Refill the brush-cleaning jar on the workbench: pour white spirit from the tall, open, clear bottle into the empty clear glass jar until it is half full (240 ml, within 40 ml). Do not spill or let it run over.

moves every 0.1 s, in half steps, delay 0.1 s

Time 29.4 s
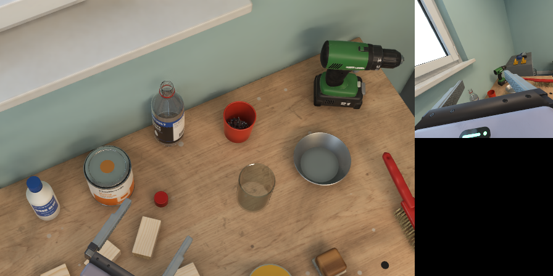C565 R491782339550507586586512450110e514723270

hold
R506506506498496499500
R517516518492488499500
R527528534487482500500
R534542546484476499500
R529558560480472498500
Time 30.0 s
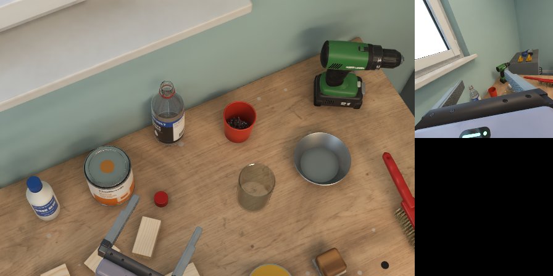C565 R495787344541512591590508458110e517719271

R524568569477472499500
R519574573477472499500
R512576573479472500485
R506578573481474500500
R501578576482476498500
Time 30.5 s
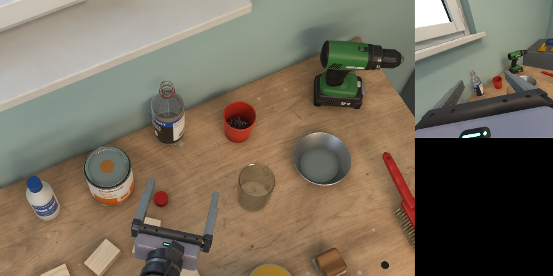C565 R501806364517529594598501482110e524716282

R497578577484478499500
R493576575485478500500
R492576573485478500500
R487576574485480500500
R487578574487480500500
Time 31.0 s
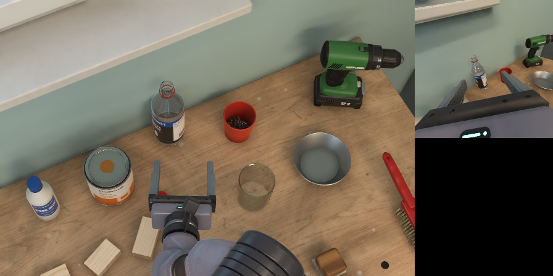C565 R500828384500542591600499500095e525725300

R485578573489482501500
R483574572489482501500
R482570570489482501500
R485560560491486501500
R487546546494488500500
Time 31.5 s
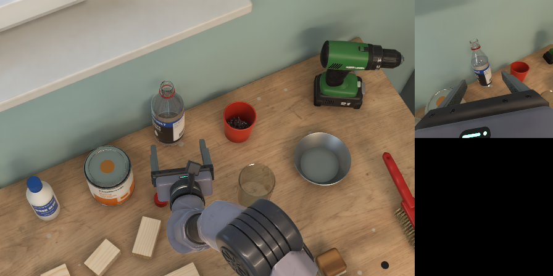C565 R497849404488551585599499515095e528741317

R491528529496492501500
R496510513
hold
R500500500500498500500
R500500500
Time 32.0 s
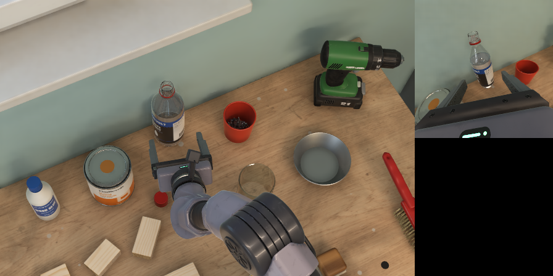C565 R495854409484553583598500519095e530748322

R499500502500500500497
R496504511500498500500
R494514525
R494524540500496500500
R489532553
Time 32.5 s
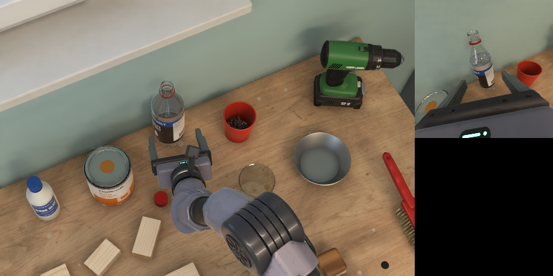C565 R495856413483553583598500520092e531750324

R484538562500496500497
R483544566
R484542564501498503497
R487534555501498503500
R489526541500498500497
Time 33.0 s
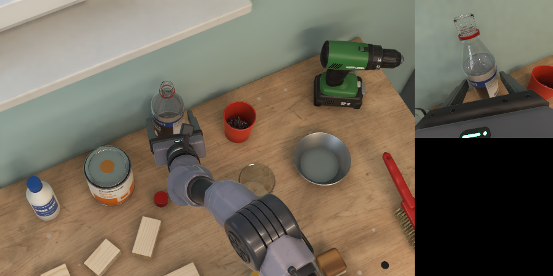C565 R491867431481553582597500522086e533769330

R491518529
R495510517
R498504508
hold
R500500500502500501497
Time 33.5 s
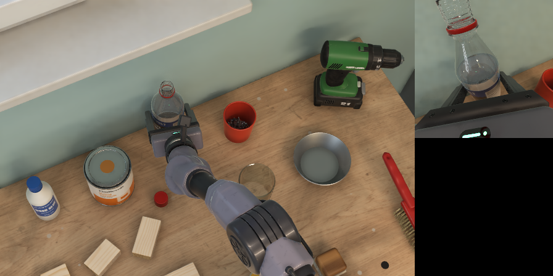C565 R490871436481554582597500523083e534780331

hold
R499500502500500500497
hold
R500500500500500500497
hold
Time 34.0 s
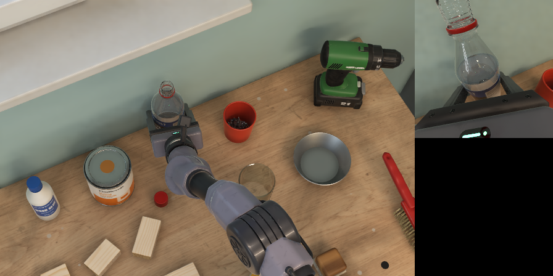C565 R490871436481553582597500523075e534780331

R500500500500500500497
hold
R500500500500500500497
hold
hold
R503486497500500500497
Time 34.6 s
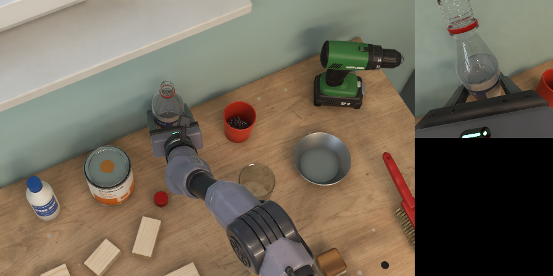C565 R490871436481553583597500523074e534780331

R505470491
R507452490501502503497
R511446487501506504500
R516460488499514510500
R522480490497524516500
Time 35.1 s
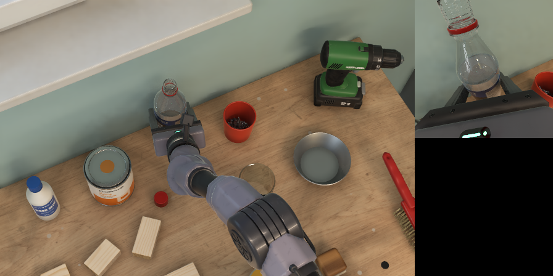C565 R491863434481553583598501521073e534769331

R524492491498528518500
R522494490500528521500
R523494488500526521500
R525494489500526519500
R525496489502528520500
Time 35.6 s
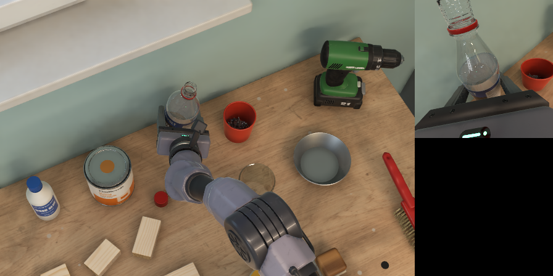C565 R497861431492552585598519498073e533766329

R525498489503528522500
R522498490504526520500
R522498490504526520500
R525498489506526521500
R525498489508526521500
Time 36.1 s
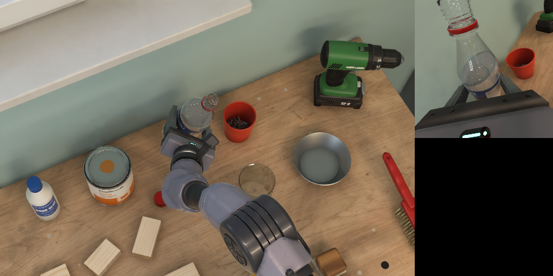C565 R504861428504549587589538475073e531766328

R523500488508526521500
R522500490509524519500
R520502490510524520500
R520504490510524520500
R522504490513524519500
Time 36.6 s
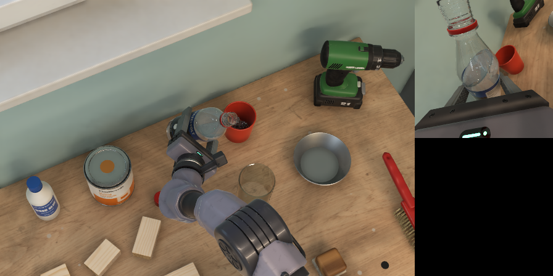C565 R510862425515544589572557459073e529769327

R522504490515522519500
R520506490515520519500
R518506489515520519500
R518510489517520520500
R515510492519518521500
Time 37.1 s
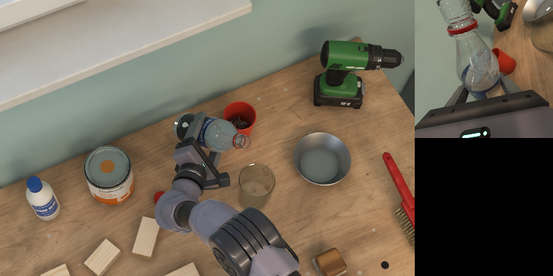C565 R516865423527536589550574455074e527775325

R513512493519514519500
R508514494518508516500
R506512495515504513500
R503508499510502509500
R500504500505502506500
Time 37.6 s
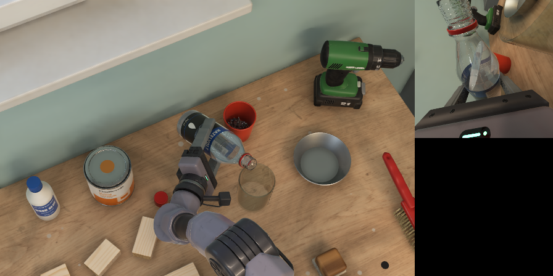C565 R519869421532525591532588465074e526786324

hold
hold
R501496498
R500496500502500501500
R499496504507500504500
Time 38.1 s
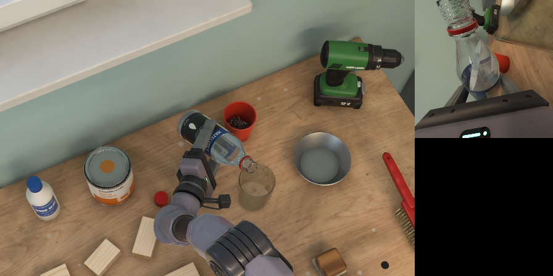C565 R519870421533524591529589466074e526787324

R498496508510500507500
R495494509513500512500
R494490511516500516500
R495478509520500517500
R496468505521500519500
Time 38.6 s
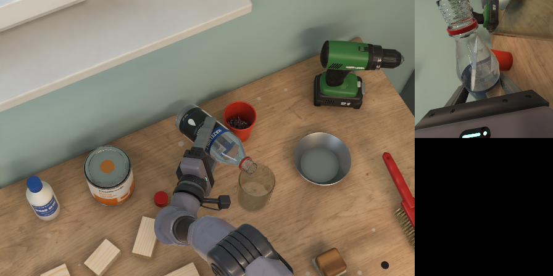C565 R518869424531518593521594475074e527792324

R497462503523500520500
R499462502522502517500
R500474500513502511500
R500486500507500504500
R500492500505500504500
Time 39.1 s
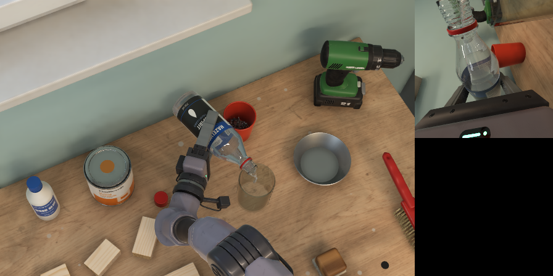C565 R517860425530505595506600493074e527792324

R503494499
R501494498502500501500
R500494500502500501500
R500494500503500503500
R501494498503500503500
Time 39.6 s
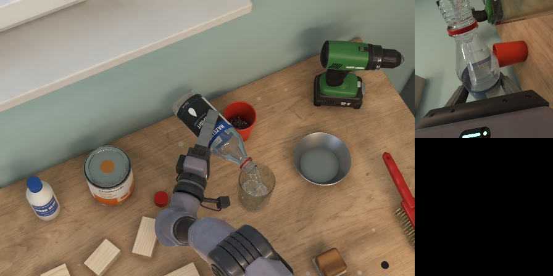C565 R517859425530503595504600496074e527792324

R501494498
hold
hold
hold
hold
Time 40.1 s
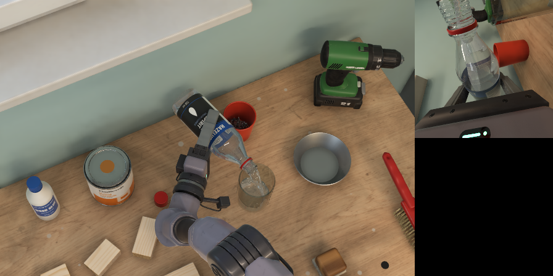C565 R517858425530502595503600497074e527792324

hold
hold
hold
hold
hold
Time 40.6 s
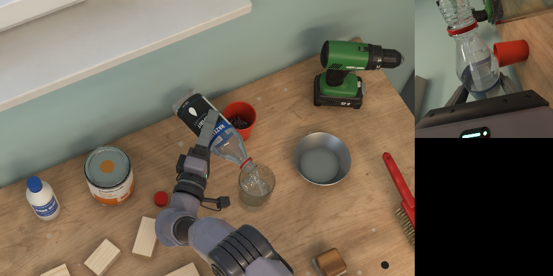C565 R517858425530502595503600497073e527792324

hold
hold
hold
hold
hold
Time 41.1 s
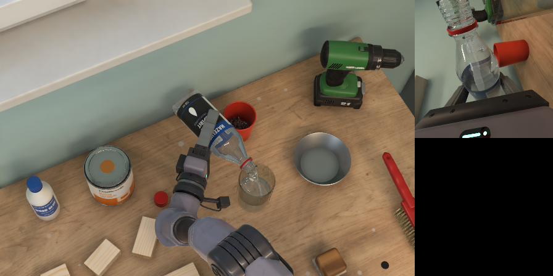C565 R517858425530502595503600497073e527792324

hold
hold
hold
hold
hold
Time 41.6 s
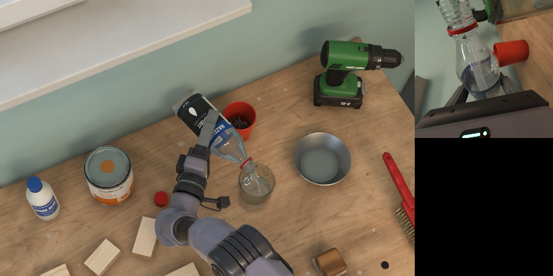C565 R517858425530502595503600497073e527792324

hold
hold
hold
hold
hold
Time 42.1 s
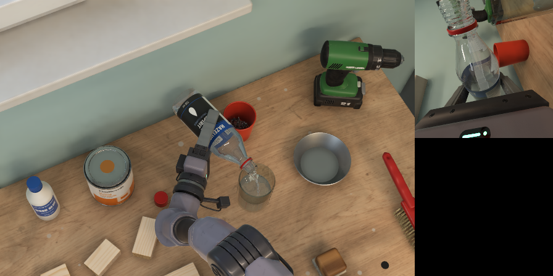C565 R517858425530502595503600497073e527792324

hold
hold
hold
R500500500
R500508500495500496500
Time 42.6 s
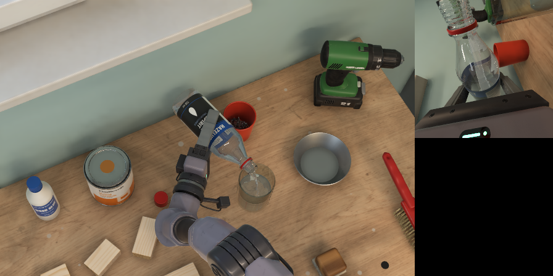C565 R517858425530502595503600497073e527792324

R501518498490500491500
R501526498484500484500
R501534498481498481500
R504536495479500481500
R506532494477500480500
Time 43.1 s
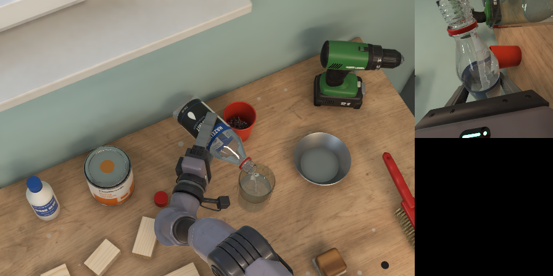C565 R518865424530510595514598485073e527793324

R507516492479500481500
R507502492479500481500
R501488496477496480500
R494476500477492480500
R491476503479488479500
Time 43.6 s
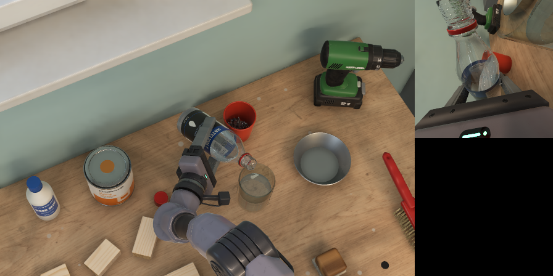C565 R519869423533525591533587464073e526787324

R486480506481484479500
R481482509483482480500
R481484509485480481500
R479486508485478481500
R479488508485476481500
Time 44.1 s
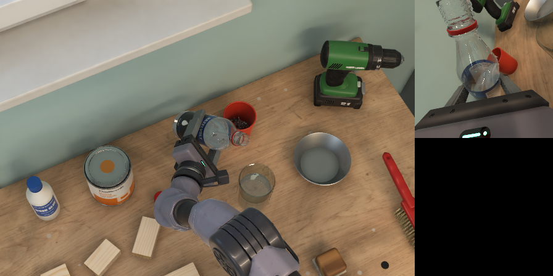C565 R515864424525537589556570455073e527775326

R479490508487476481500
R479490508490476480500
R476492509491476481500
R476492509491474481500
R476492509494474479500
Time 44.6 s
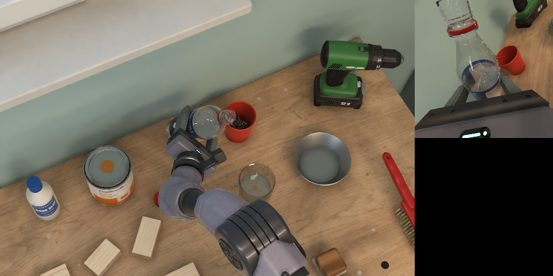C565 R508862427513545588577551463073e529768327

R476494509494474479500
R476494509496474480500
R476494509496474480500
R476494509496472480500
R474494509498472480500
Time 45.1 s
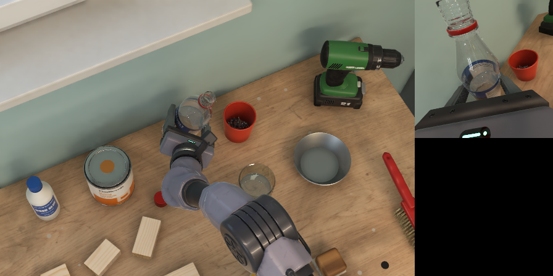C565 R502861430501550587593531481073e531766328

R475496507500472481500
R475498507500472479500
R476498509502472480500
R476500509502472482500
R476506509504474482500
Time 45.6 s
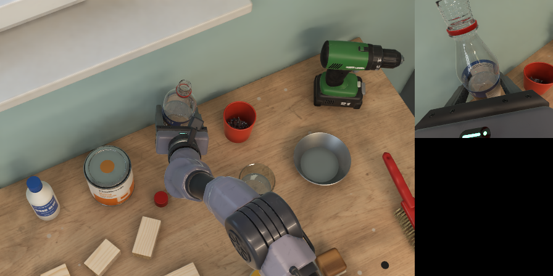C565 R495861432488552584599511507073e533766330

R479514506505478485500
R489528503502486492500
R496538501
R501534498
R501522498
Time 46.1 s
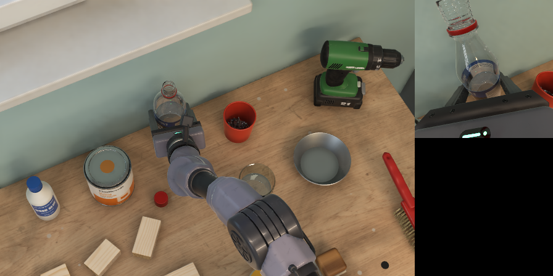C565 R491867434480553583597500523073e534774331

R501510498
hold
hold
R500500500500500500515
hold
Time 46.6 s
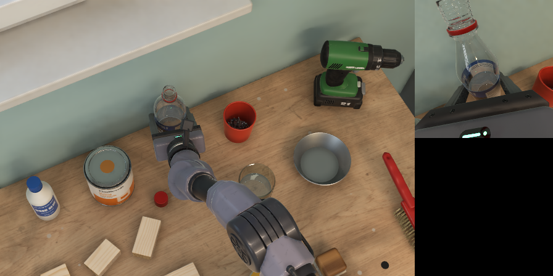C565 R491870434480553583597500523073e534777331

hold
hold
hold
hold
R501498498
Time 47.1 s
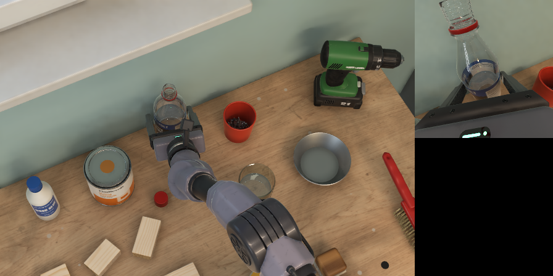C565 R491870434480553583597500523088e534777331

R505490485
R508480469
R511470451
R515462440498502499522
R517456432
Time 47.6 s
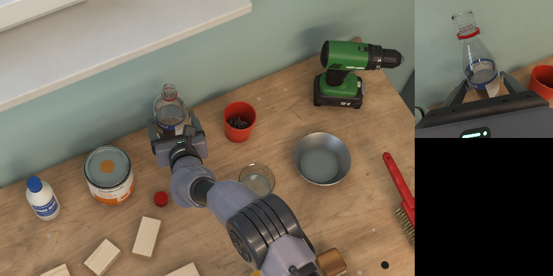C565 R492866427480552583597500524088e533768330

R521454427
R519454428
R516458436
R514468450501500498500
R510478463
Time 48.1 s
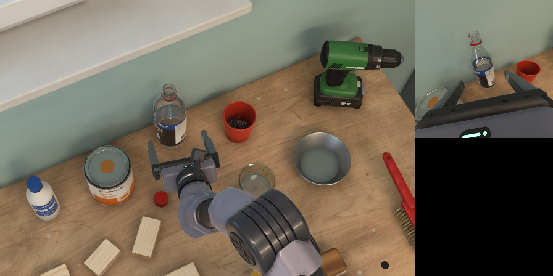C565 R497853408480553583597501523110e532746323

R506488481
R502496494
hold
hold
hold
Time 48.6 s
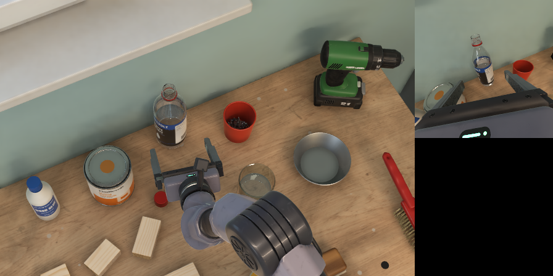C565 R498850403481553583597500523110e532742320

hold
hold
hold
hold
hold
